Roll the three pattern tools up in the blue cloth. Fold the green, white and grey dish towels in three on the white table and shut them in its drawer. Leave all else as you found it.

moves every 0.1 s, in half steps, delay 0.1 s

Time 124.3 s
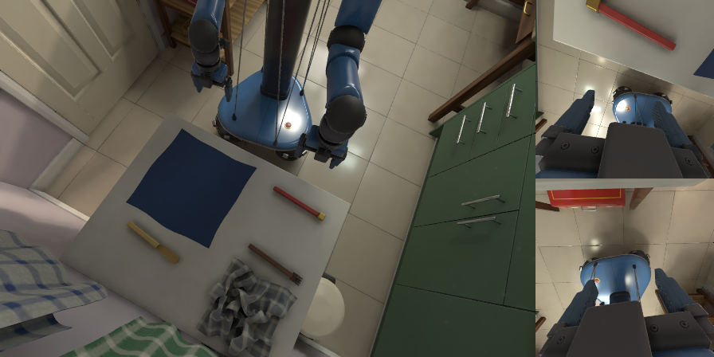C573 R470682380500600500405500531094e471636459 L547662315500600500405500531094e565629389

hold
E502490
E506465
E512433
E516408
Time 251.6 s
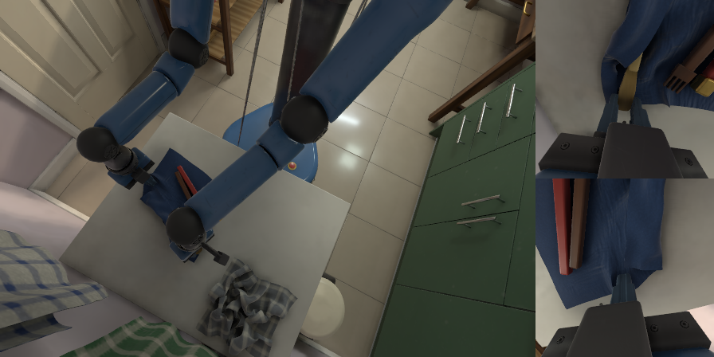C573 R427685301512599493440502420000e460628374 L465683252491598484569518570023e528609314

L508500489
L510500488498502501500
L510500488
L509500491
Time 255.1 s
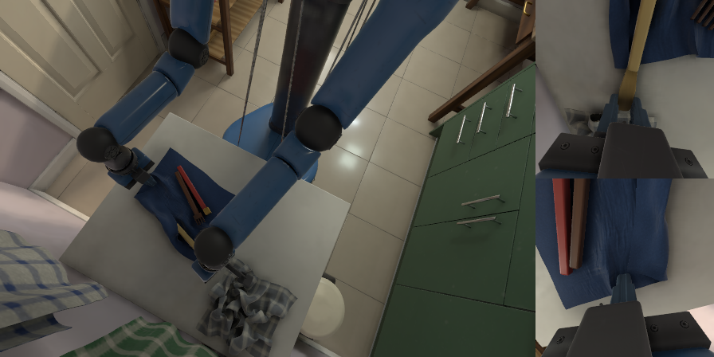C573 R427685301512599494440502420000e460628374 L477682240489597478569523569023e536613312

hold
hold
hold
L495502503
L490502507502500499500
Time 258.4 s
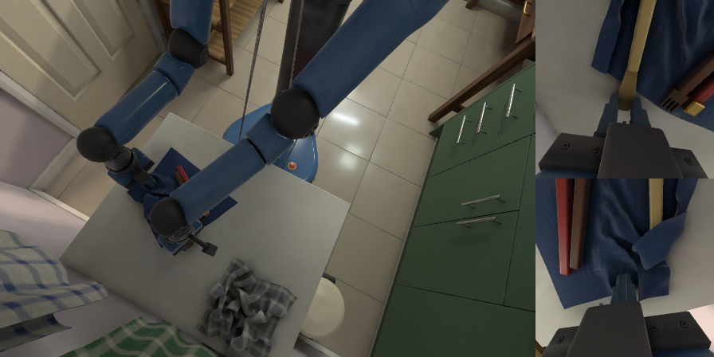C573 R427685301512599494440502420000e460628374 L459683256494599484566516573023e522604315

L530494471
R501506502502500499510 L534492474
R501492502503504501509 L554484479501494502500
R503478501504506503516 L577474484504490503500
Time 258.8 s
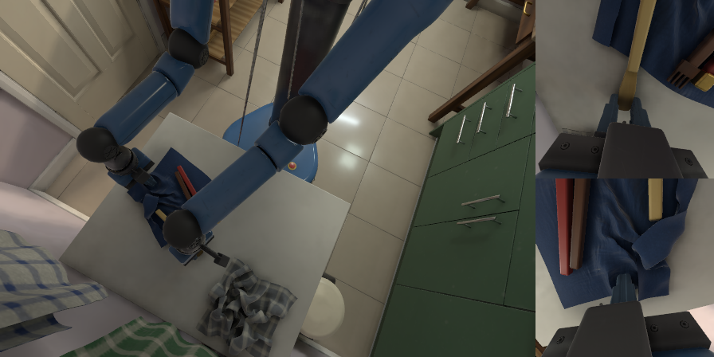C573 R427684301512599494439503421000e460628374 L467681251494599484566516573023e527607313

R504466500502508504500 L588468487505488502500
R509464500502508504523 L591466490505488502500
R514470502504510504500 L592474492504488500500
R520478504504512504518 L593484493504490500500
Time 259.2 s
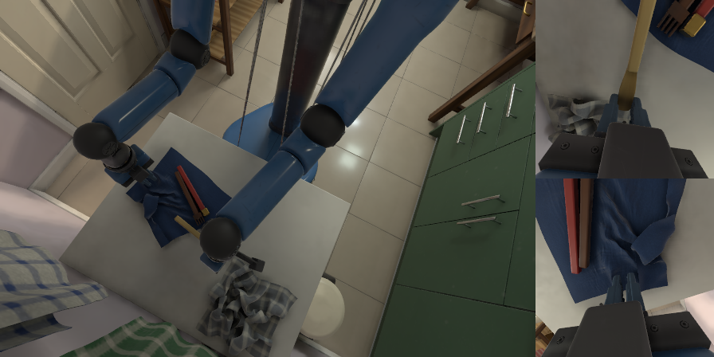C573 R428678301509599495434503425017e461628374 L486674248493599487559515580023e540618316

R530486503504514503500 L594496495504490498500
R538494503504516503506 L594504495502492499500
R542496503503516505500 L594508495502492499500
R544496503502516504505 L597508496502492499500
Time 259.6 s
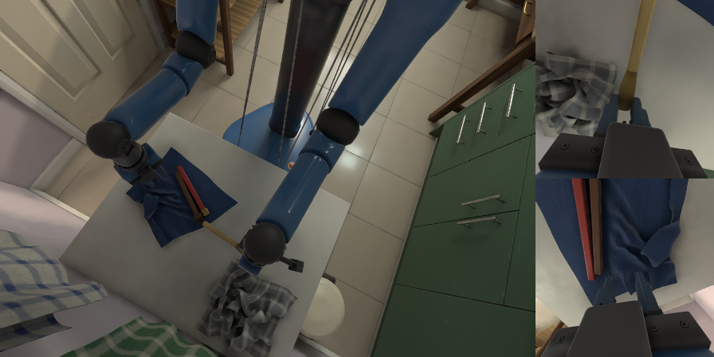C573 R435675302505600498426502433034e465629375 L507674247494599488553513584023e551624320

R544498503504516503500 L597506496502492499500
R544498503504516503506 L595506497502492499500
R544496503502516504500 L595508497502494499500
R542498503502514504500 L590510497502494499500
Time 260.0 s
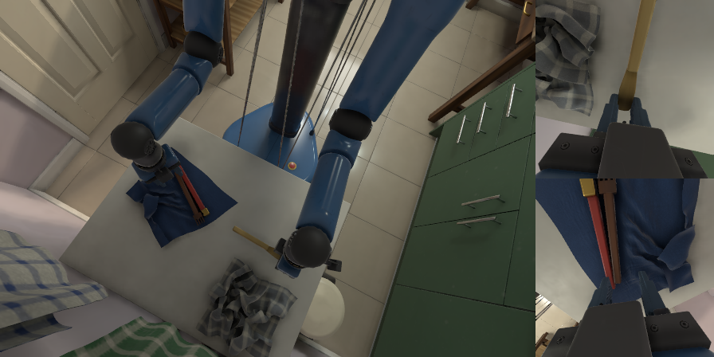C573 R445674302502600499418501442045e469630377 L529675246495599489548512587023e561628324

R530500503502510504500 L566516498502494499500
R518504500503506501500 L542526499
R509506500 L522530500
R502506499 L510530502500500500500
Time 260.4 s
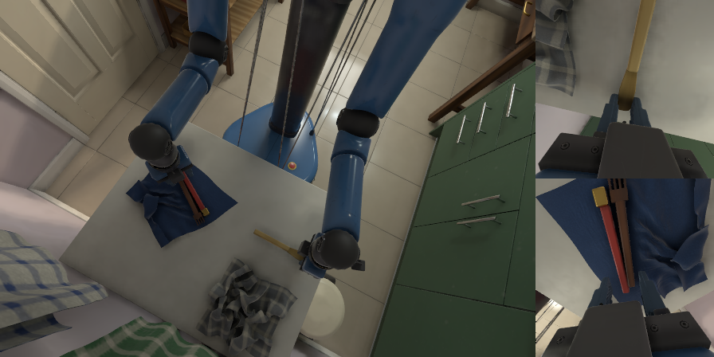C573 R451675303500600501414501448045e472631378 L542680245495599491545510589023e567630327

R502506499 L505522502
R502504499 L504516500
L503508501
hold
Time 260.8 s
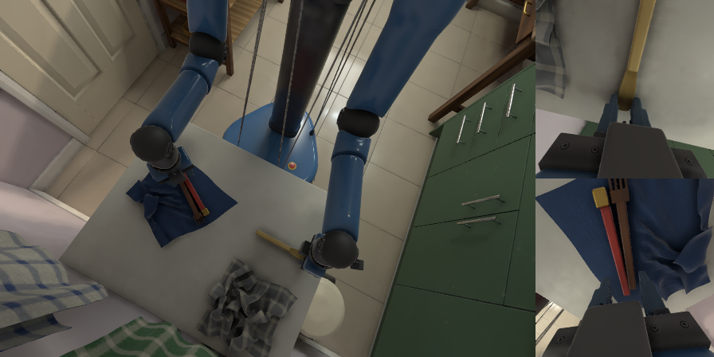C573 R451676303501600501415501448045e472631378 L543684245495599490545511589023e567631328

hold
hold
L500500500
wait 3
L500500500500500500521
hold
hold
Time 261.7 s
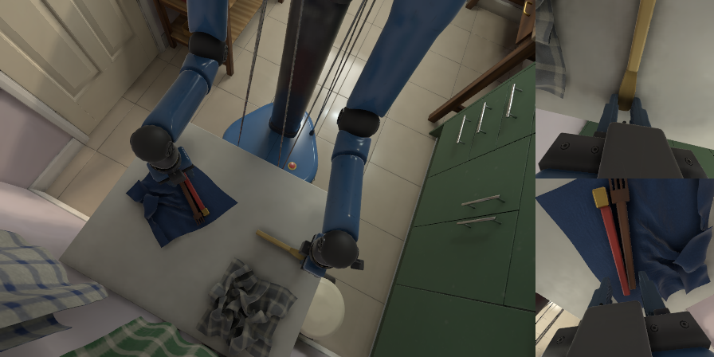C573 R451676303501600501415501448045e472631378 L543684246495599490545511589023e567631328

hold
hold
hold
hold
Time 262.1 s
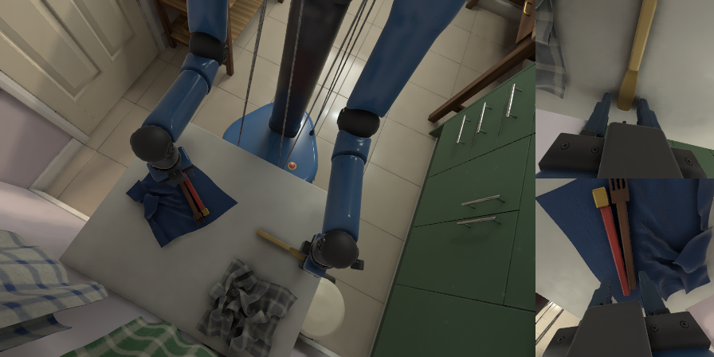C573 R451676302501600501415501448045e472631378 L543684246495599491545511589044e567631328

hold
R500504500 L501494502
R500512500 L500488504
R501520502498500501500 L500482504
R501524502 L498476505
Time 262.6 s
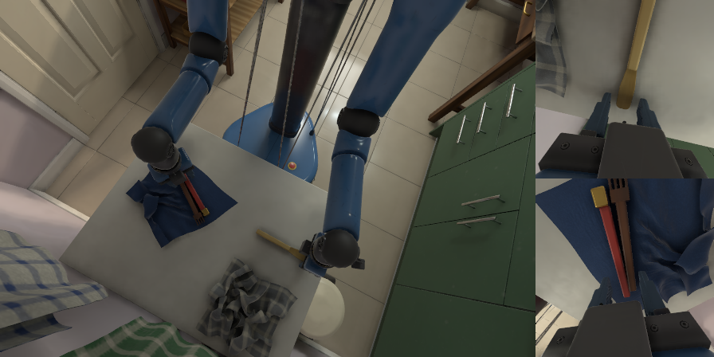C573 R451678302501600500415501448045e472631378 L543683246495599491545511589044e568631328

R501526502 L498472505
R502524499 L499472507
R502520499 L500478504
R500514500 L499486503
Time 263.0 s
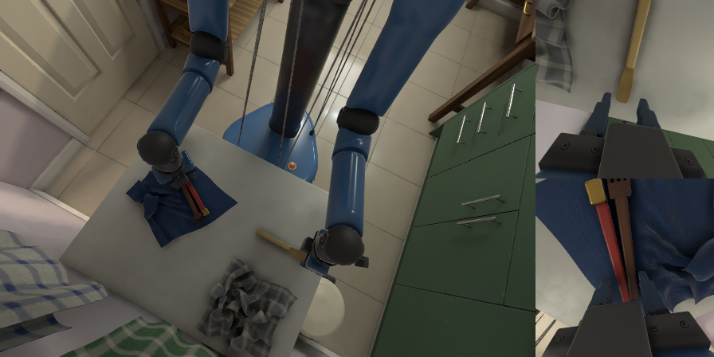C573 R452683303500600500415500448045e472632379 L543677247495599490545511589044e567631329

R500506500 L499492503
hold
hold
hold
R500500500500502500460
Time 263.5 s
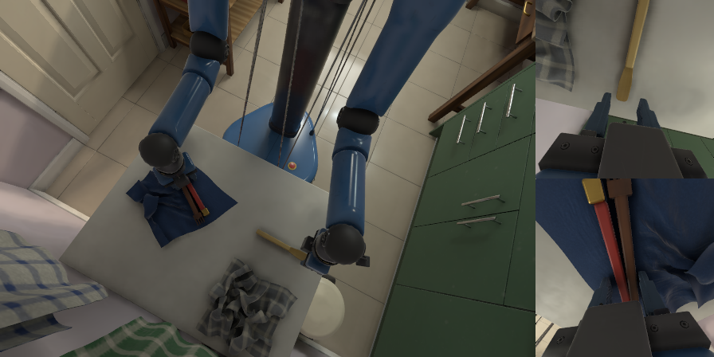C573 R452685302500600500415500448045e472632379 L543675248495599490545511589044e567631329

R500500500500502500460
R500498500500500500460
R500498500500500500462
hold
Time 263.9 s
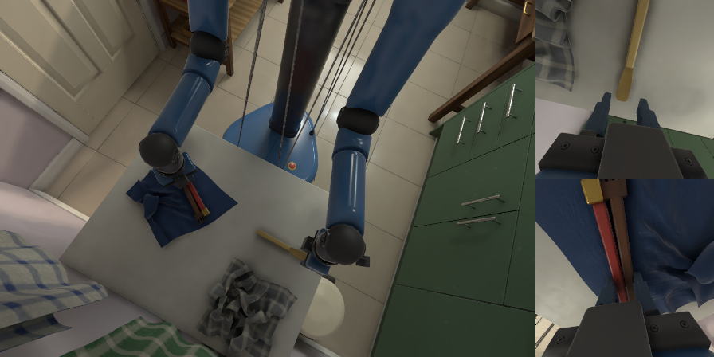C573 R452684302500600500414500449029e472632379 L543675248495599491545511589044e567631329

hold
hold
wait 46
R500492500 L496496504
R498484501 L488492508502498499497
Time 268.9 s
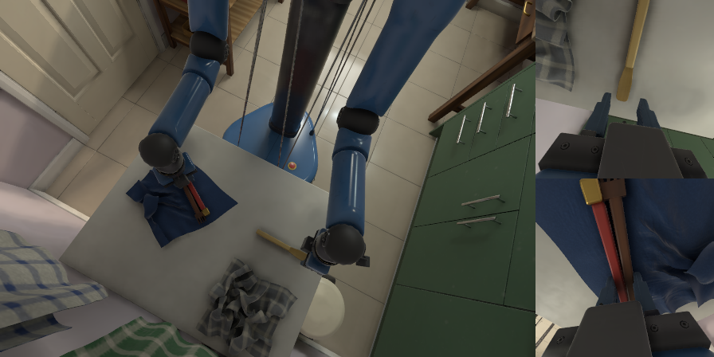C573 R452684302500600500414500449028e472632379 L543675248495599490545511589044e567631329

R496476502498498501500 L480490514
R496472504499500503500 L472488521502500499500
R488476511501510502500 L459490530502502499500
R479482515500522500500 L446494536504504500500
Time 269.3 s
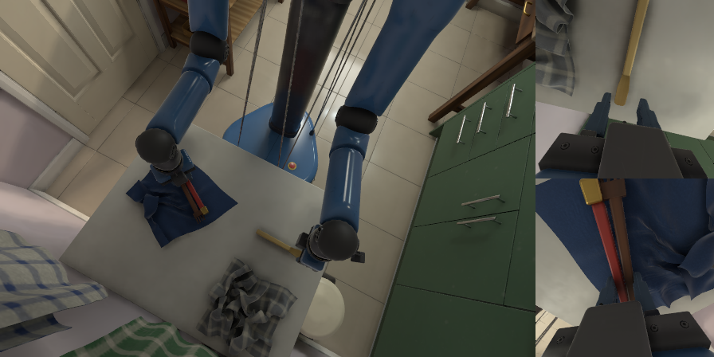C573 R451681303500600499414499448028e472632380 L539674250496600491545510589044e566631330

R471492522499530498500 L438498542504506500500
R466498526500534500500 L435500544504506498500
R464500527500536500500 L435502544504506498500
R466500526500536500500 L435502544502506499500
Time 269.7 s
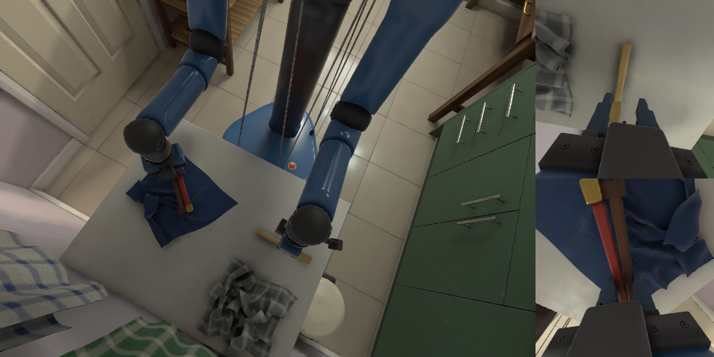C573 R445678307499600499405499468028e471632382 L525673259497600494548507587041e563631332

R466500526500534500500 L435500544502506499500
R466500526500534500500 L435500544504506498500
R466500526500534500500 L434500542504506498500
R466500526500534500500 L434502542504506500500
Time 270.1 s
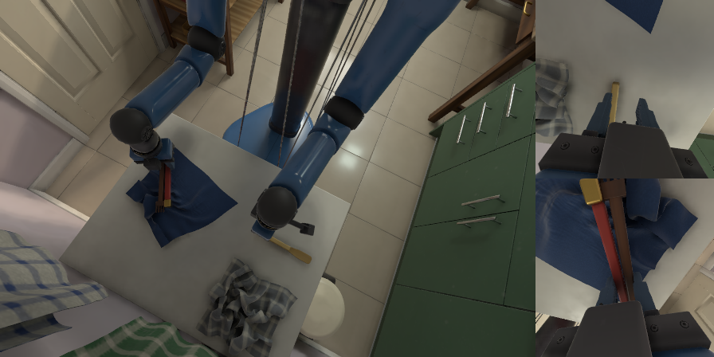C573 R437678313500600500400500495028e470633385 L511673269498600496552504585041e558631334

R464500527500536500500 L434502542503506501500
R466500526500536500500 L435500544502508499500
R465500524500534500500 L435500544504508498500
R467500523500532500500 L438502542504506498500
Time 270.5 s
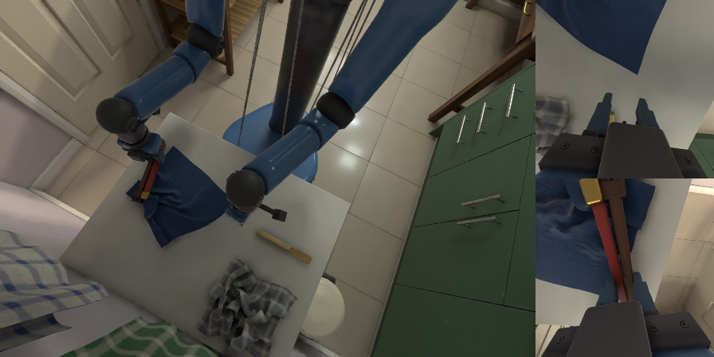C573 R429678319500600500402500522028e469633387 L496674279499600498557502582041e553630335

R474508520500528500500 L451504531503506501500
R482516513501520502500 L467510523
R490522507501512502500 L482512513500504500500
R497522504 L493512508500506500500
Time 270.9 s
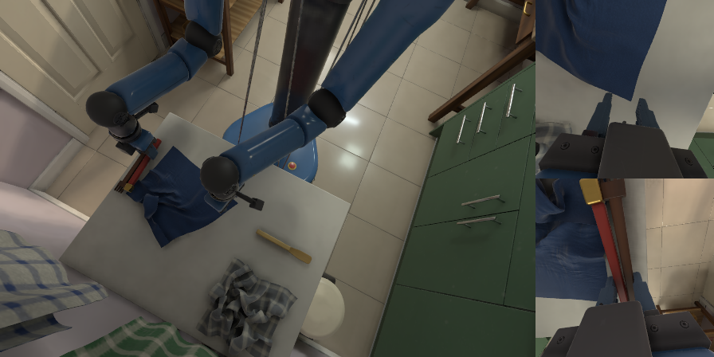C573 R424679323500600500409500541028e468633389 L485675286500600500560500580041e547628335

R500518500498502501500 L497510504
R500514500 L498508501
R500508500500502500500 L498504501
hold
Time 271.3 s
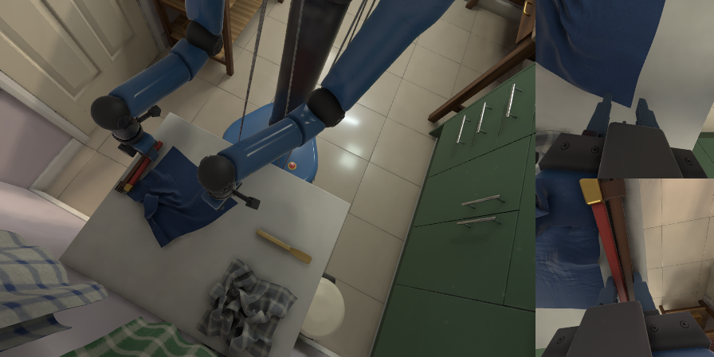C573 R423684323499600500410499545028e468634389 L484677287500600500562500578041e547628336

hold
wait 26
R500500500500500500512
hold
hold
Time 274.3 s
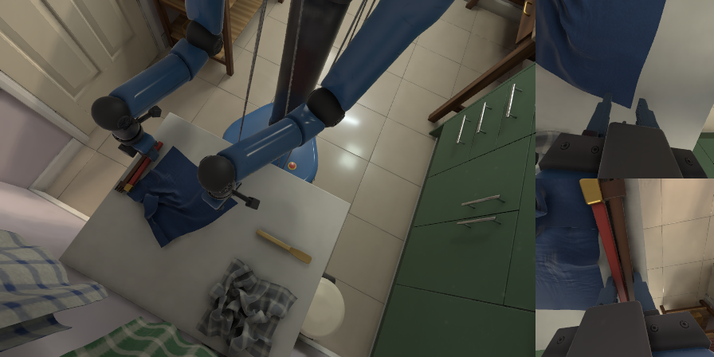C573 R423685323499600499411500545028e468634390 L483678287500600500562500578041e547628336

hold
hold
hold
R501490502500498500500
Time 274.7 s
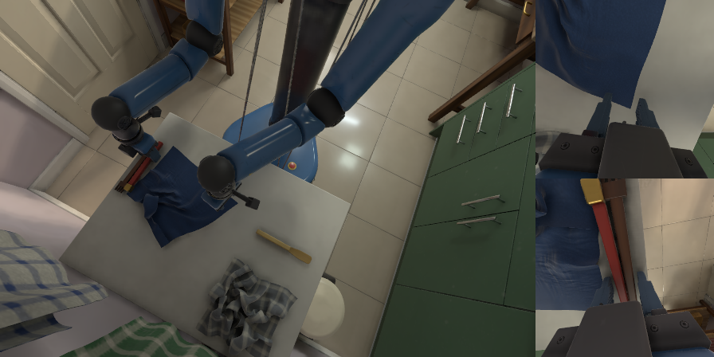C573 R423685323499600500411500545040e468634390 L483678287500600500562500578041e547628336

R501480502502496499500
R501468502501494497500
R502462499499490498500
R506472499500482500500 L500500500500502500500
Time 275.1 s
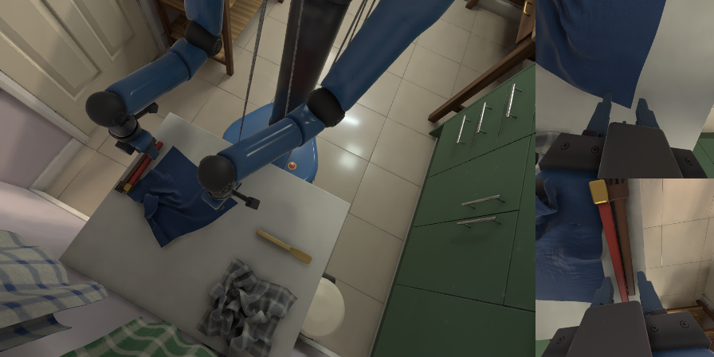C573 R423681324500600500410500543040e468633389 L483678287500600500562500578041e547628336

R509486500502476499500
R512494501502470499500 L498500501
R513496500500466500500 L497500499
R513500500500466500500 L497500499
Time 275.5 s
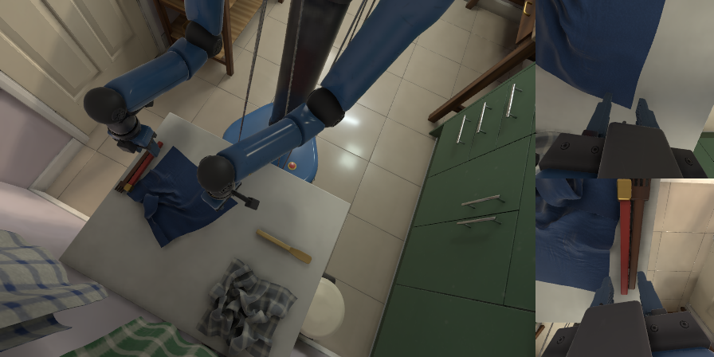C573 R425676324501600500403500526040e468633389 L483678287500600500563500578041e547628335

R513502500500468500500
R515500499500468500500 L497502499500502500500
R515500499500466500500
R513500500500466500500
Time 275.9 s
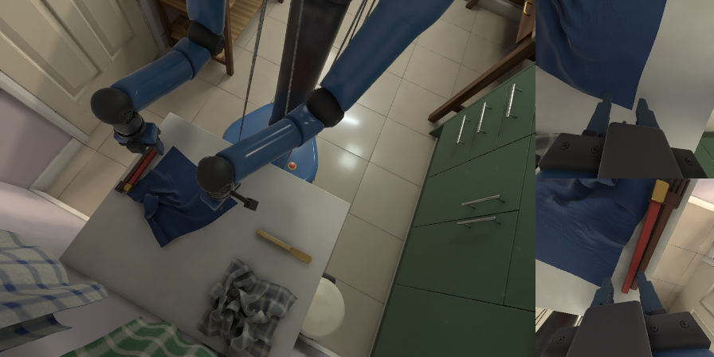C573 R428677324500600501400500500040e469634390 L483678287500600500563500578041e546628335

R513500500500466500500 L498500501
R515500499500466500500 L497500499
R515502499499466498500 L497500499
R513502500499468498500
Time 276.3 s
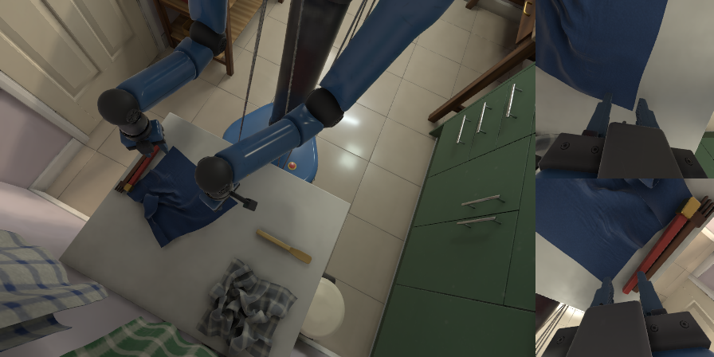C573 R432677323500600501404500471040e470634391 L482678287500600500563500577041e546628335

R513500500500468500500 L498502501500502500500
R515500499500466500500 L497502499
R515500499500466500500
R513500500500466500500
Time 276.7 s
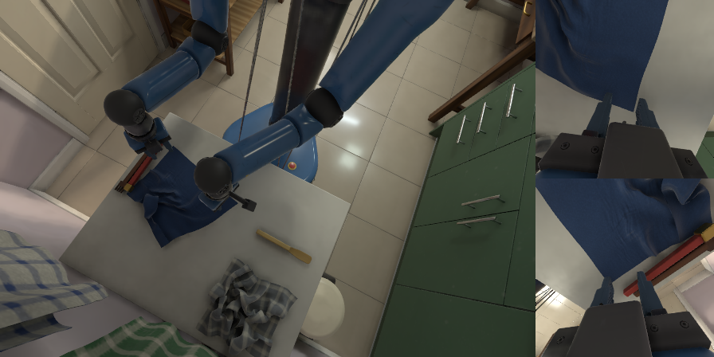C573 R435677323501600501415501447040e472634392 L482679287500600500564500577041e545628335

R513502500500468500500 L498500501
R512504501500468500500
R512506501498468501500 L497502499500502500500
R509512500498480501500 L497510499
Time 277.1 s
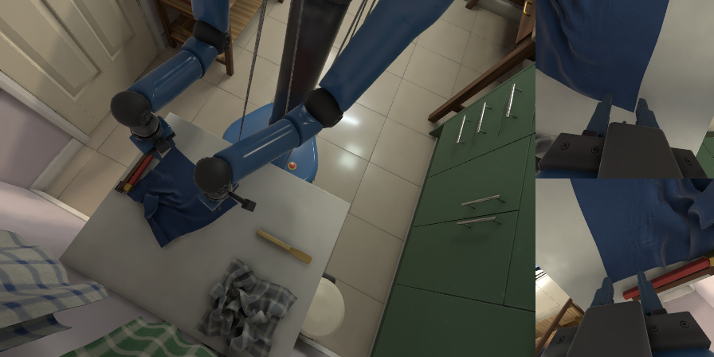C573 R437678323500600501431501427040e473635393 L481679287500600500564500577041e545628335

R507518501500492500500 L499518498
R505522502 L500520500
R503524501 L500518500
R500520500 L501516502
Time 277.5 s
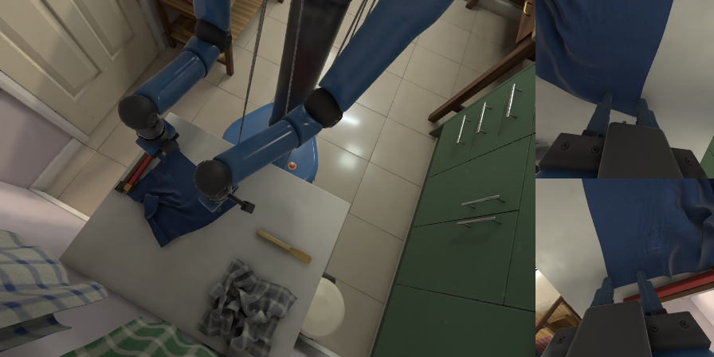C573 R439682323500600500437500423040e474635394 L481683287500600500565500576041e545627335

R500512500 L500512500
R500506500
hold
hold
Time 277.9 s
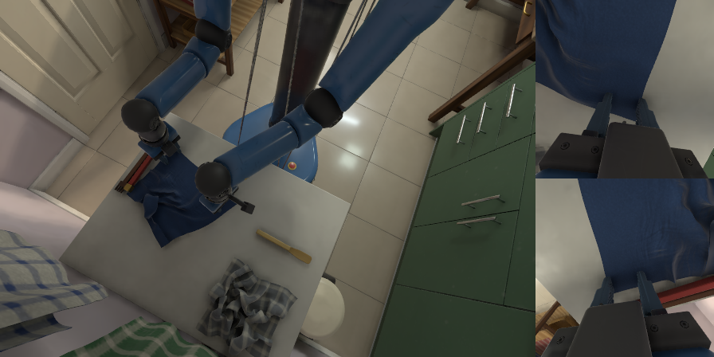C573 R439685323500600500436500423040e474635394 L481685287500600500565500576041e545627335

hold
R500500500 L500502500
R500504500 L500504500
R500506500 L500506500
R501508502 L500508500500500500497
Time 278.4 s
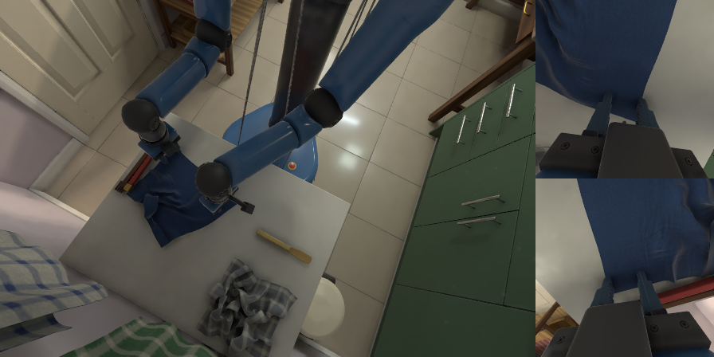C573 R439685323500600500436500423040e474635394 L481685287500600500565500576041e545627335

R500508500500500500490 L500508500500500500490
hold
hold
L500506500500500500497
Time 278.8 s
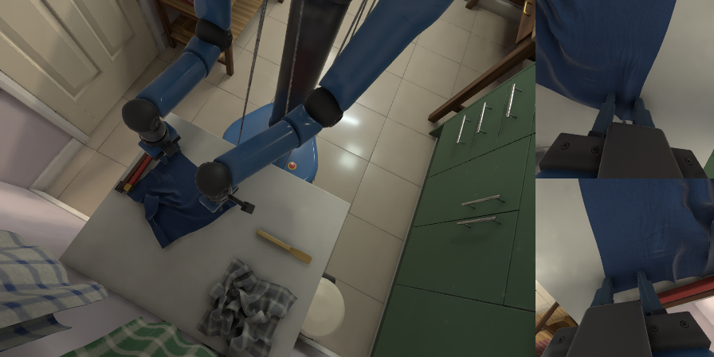C573 R439685323500600500436500423034e474635394 L481685287500600500565500576032e545627334

R500508500502500499497 L500508500
hold
R500508500500500500490 L500508500500500500490
R500508500500500500490
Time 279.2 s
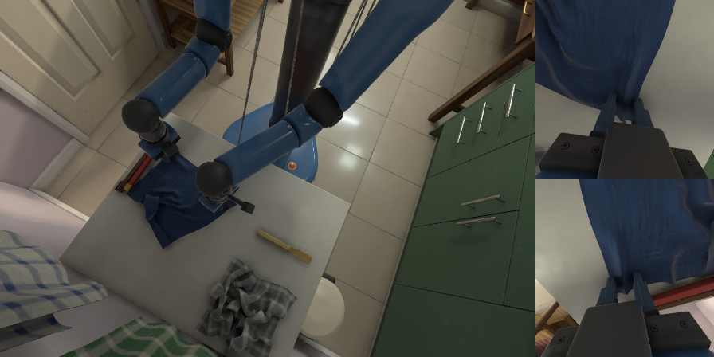C573 R439685323500600500436500423028e474635394 L481685287500600500565500576029e545627334

hold
hold
R500508500499500498491 L500506500502500499490
L500508500
R500508500502500499500
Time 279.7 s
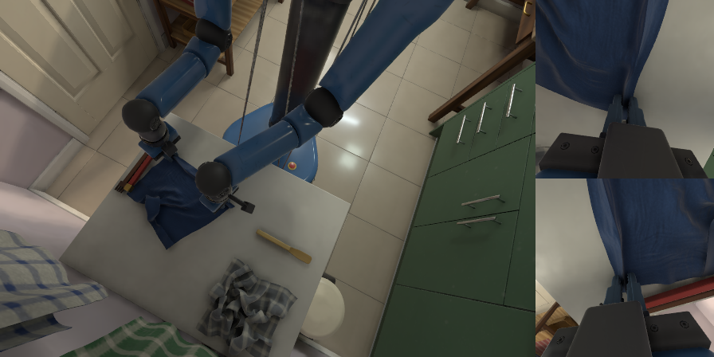C573 R439685323500600500436500423010e474635394 L481685287500600500565500576009e545627334

hold
R500508500500500500495 L499508498500500500495
R501508502500500500495
hold
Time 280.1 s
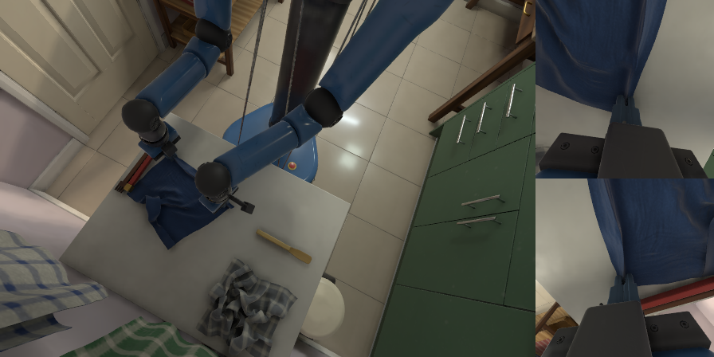C573 R439685323500600500436500423002e474635394 L481685287500600500565500576002e545627334

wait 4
R498510501
hold
hold
R500508500
hold
hold
hold
R498510501
hold
hold
R500508500
hold
hold
R498510501 L500510500
hold
L500508500
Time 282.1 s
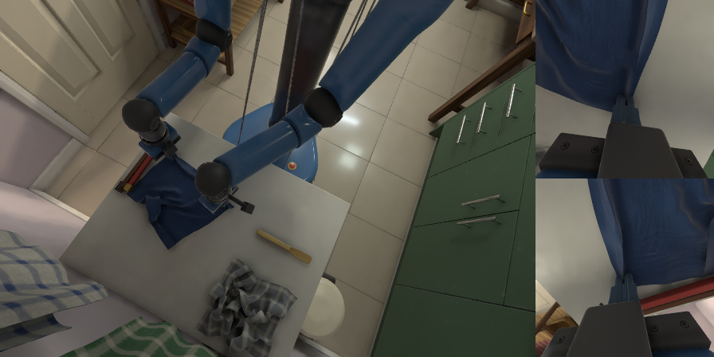C573 R439685323500600500436500423002e474635394 L481685287500600500565500576002e545627334

hold
R500508500
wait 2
R498510501
hold
L500510500
hold
R500508500 L500508500
hold
R498510501
hold
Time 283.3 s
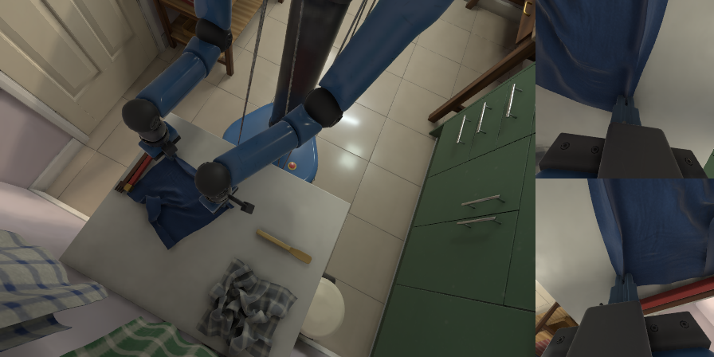C573 R439685323500600500436500423002e474635394 L481685287500600500565500576002e545627334

hold
L500510500
R500508500
L500508500
R498510501
hold
hold
hold
R500508500 L500510500
hold
L500508500
R498510501
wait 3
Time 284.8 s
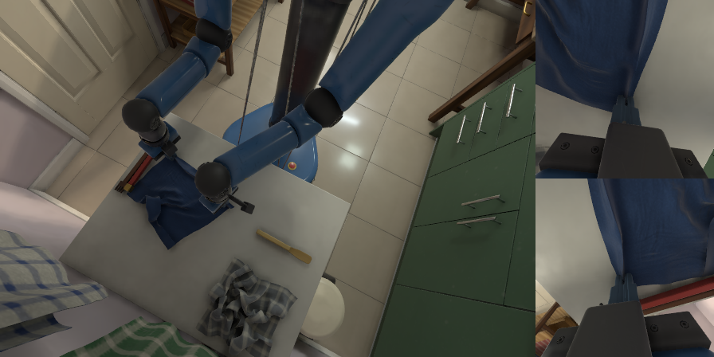C573 R439685323500600500436500423002e474635394 L481685287500600500565500576002e545627334

hold
R500508500 L500510500
hold
L500508500
R498510501
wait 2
R496492493496498502500 L502492495495498503500
R495472485489496505500 L504472489490496507500
R494446474483494511500 L503446483483492511500
R495428467478492513500 L506428481478490513500
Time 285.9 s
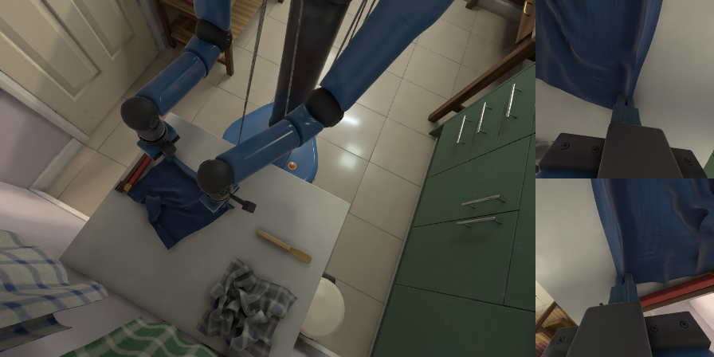C573 R438682321498600496438496422002e474635395 L481682285497600496563505577002e547628336

R493420463476492514500 L505420479476490514500
R492422462478492513500 L503422476477490512500
R489426456478492513500 L502426468479492511500
R487428453479494513500 L499430462479492513500
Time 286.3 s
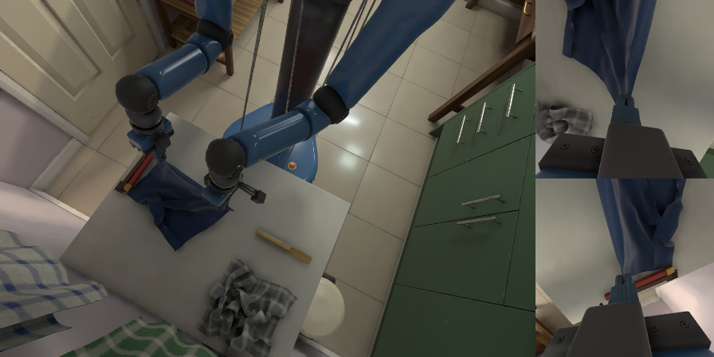C573 R437665314489597478444476421002e474635395 L482665281488597478556525579002e551630339

R487430448483494511500 L497432459481494512500
R488432445483494511500 L497432454483494511500
R487432444483496511500 L496432453483494511500
R487434444483496511500 L496434453483496511500
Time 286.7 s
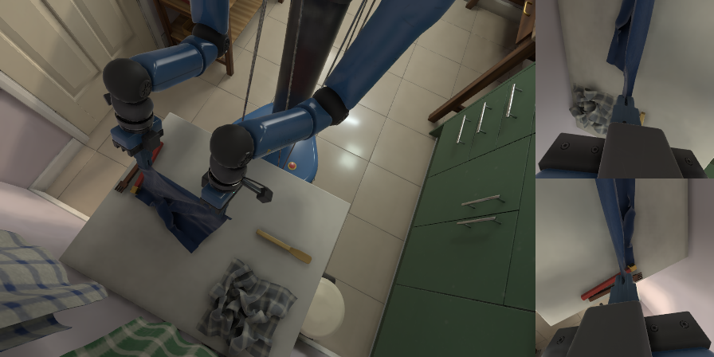C573 R434650302481591464451460423002e472634388 L482650272481591464549541577002e550630337

R486434442483494511500 L494434452485496510500
R485436443485494510500 L493436450485494510500
R481440440486496512500 L491438446485494510500
R479444437486496512500 L488442445485496510500
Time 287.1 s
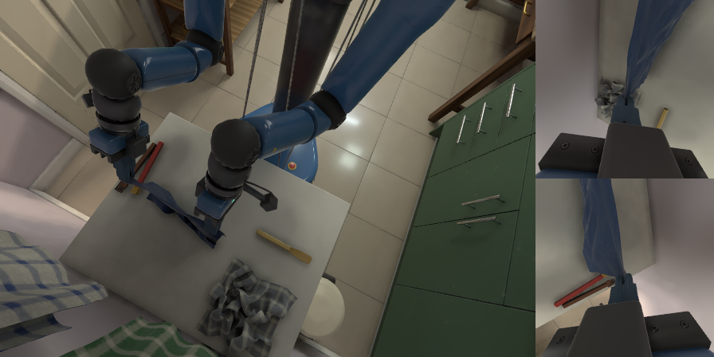C573 R431635289476585452457447427002e469631378 L480635261475585452542553573002e546627333

R478446435487496509500 L485448443487496509500
R477452436488498508500 L485454443487496509500
R478464448490498507500 L486462454490498507500
R484474463492498506500 L490474467494498505500
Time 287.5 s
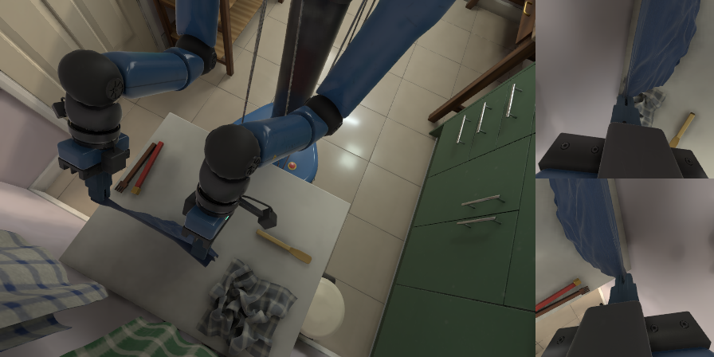C573 R426623275472578444463437431002e465626367 L477623248471577443536564568002e542623326

R491486482 L496486484
R498496496
L501500502
hold
